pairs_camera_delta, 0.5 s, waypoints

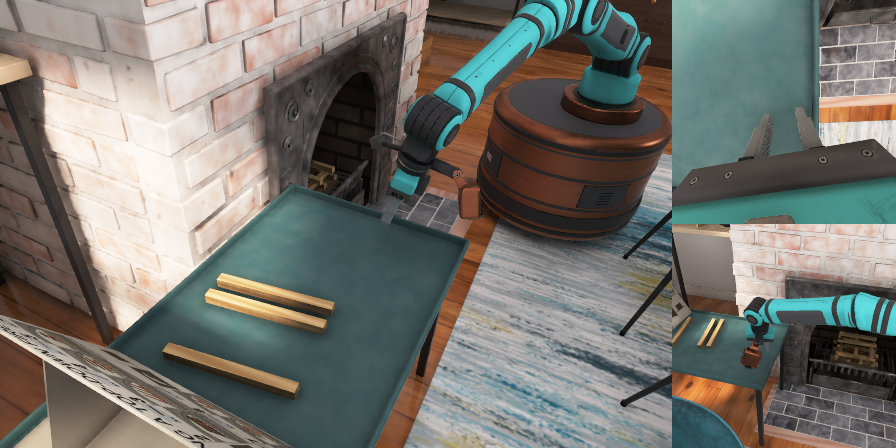R 115 -26 1012, -28 71 64, 31 -56 76, 33. Base. Camera 1100, 3 -80 -60

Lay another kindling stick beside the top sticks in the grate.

position x=+0 y=+0 z=+1 | base forward=+2 left=-42 turn_left=+0.0
